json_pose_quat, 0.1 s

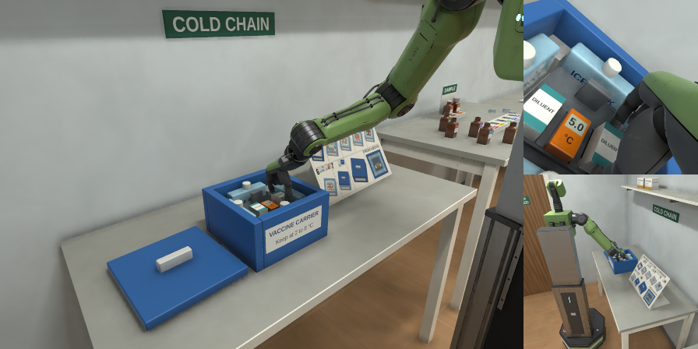R 320 -468 126, -6 -3 -100, 31 -95 1, 29, tips 14 16 124, 15 75 125, 7 45 63, -10 43 56. Base. Camera 653 313 548, -31 -87 -39, -94 35 -4
{"arm": {"position": [0.320, -0.468, 0.126], "rotation": [0.011, 0.987, 0.154, -0.035], "gripper": 0.029, "thumb": [0.014, 0.016, 0.124], "index": [0.015, 0.075, 0.125], "middle": [0.007, 0.045, 0.063], "ring": [-0.010, 0.043, 0.056]}, "base": [0.000, 0.000, 0.000]}

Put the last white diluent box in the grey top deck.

{"arm": {"position": [0.320, -0.469, 0.120], "rotation": [0.008, 0.987, 0.155, -0.037], "gripper": 0.014, "thumb": [0.015, 0.028, 0.123], "index": [0.016, 0.062, 0.123]}}
